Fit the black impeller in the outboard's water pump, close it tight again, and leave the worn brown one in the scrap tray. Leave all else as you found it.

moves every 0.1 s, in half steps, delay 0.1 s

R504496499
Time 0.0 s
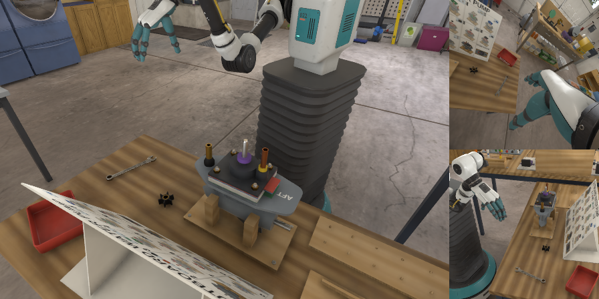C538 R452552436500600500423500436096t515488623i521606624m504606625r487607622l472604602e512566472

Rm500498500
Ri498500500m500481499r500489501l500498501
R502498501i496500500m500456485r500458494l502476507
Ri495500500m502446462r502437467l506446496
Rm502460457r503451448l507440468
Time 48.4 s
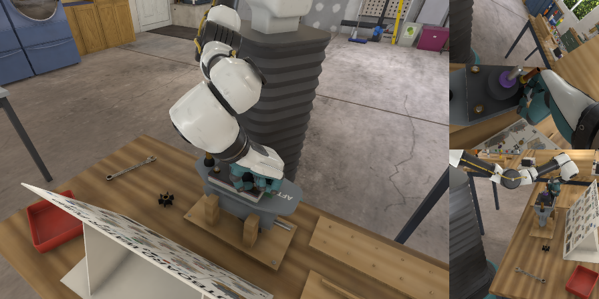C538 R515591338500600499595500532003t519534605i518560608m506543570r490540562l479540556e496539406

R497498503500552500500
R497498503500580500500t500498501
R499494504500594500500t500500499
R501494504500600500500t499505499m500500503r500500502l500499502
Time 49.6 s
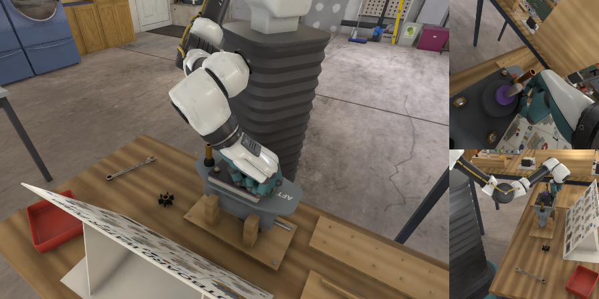C538 R515591338499600499600501493001t518536605i519560607m507543571r490540563l479540557e486547416

R505496504502416501500t500510495i501490495m500500498
R504496508500444500500t500503499i498496498m500500501r500500501l500500501
R502496507500476500500t500498500i497501500m500500502
R501498504500524500500t500498501i499503500
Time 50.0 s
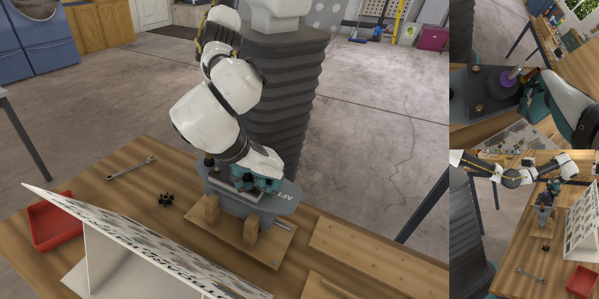C538 R515591338500600500595500532001t518535606i519560607m507543571r490540563l479540557e496539406

R499498502500560500500t500498501i499503500
R497498503500584500500
R499494504498596499500
R501494504498596499500t499505500i500496501m500500503r500500503l500499502
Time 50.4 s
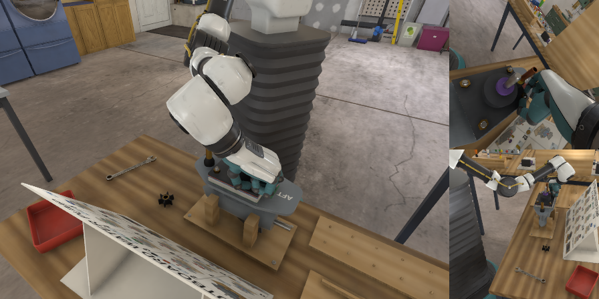C538 R515591338499600500599501486005t518533607i518563607m507543571r490540563l479540557e484548417

R502494505498568499500
R503496503501534498500t500500499i500501500
R502498501500508500500t501505496i501495497m500500499r500500499
R502498501500490500500t502511493i502490494m500500497r500500497l501500497
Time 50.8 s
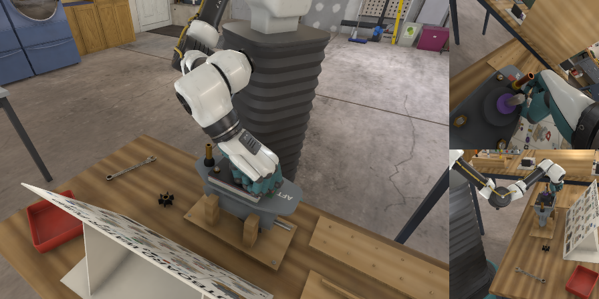C538 R515590338500600500590500457002t518535606i518561607m507543574r490540566l478539559e478552424

R502498501500454500500i502491495
R502498501500420500500t501512494i502490495m500500497r500500497
R504498501500404500500m500500497r500500497l501501498
R504496501500408500500t502513493i502489494m500500497l501501498
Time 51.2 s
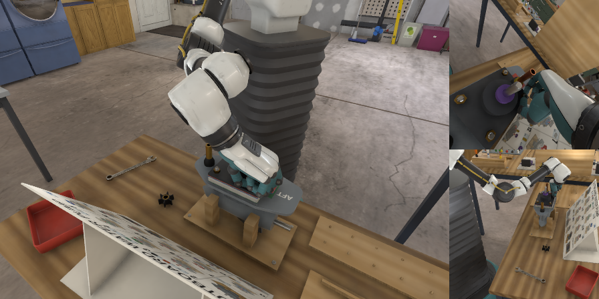C538 R515591338500600500600500496001t517536606i519560607m507543569r490540562l479539556e486546415

R505496504500420500500t501509496i501492496m500500499l500500499
R505496504500448500500t500502499i500498499m500500501r500500501l500499501
R502496505500486500500t500498500i500501500m500500502
R501498504499532502500t500497501i500503500
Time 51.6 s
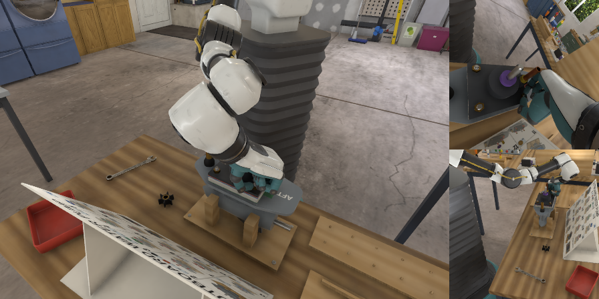C538 R515590338501600500595500532002t518535606i519560607m507543569r490540562l479539556e496538406

R499498504499564502500
R499496504500586500500
R499494504500598500500t500499499
R498496506501592498500t500505500i500496501m500500504r500500504l500500504
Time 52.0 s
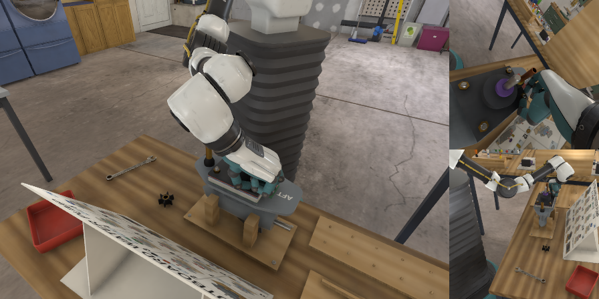C538 R515591338499600500599501483005t517533606i518563607m507543570r490540562l479539556e483548418

R501496504501562498500t500505500
Rt500504500i500498500
Rt501502497i500496497r500501500l500501500
R502500501500484500500t502508494i502491494m500500497r500500497l500500498
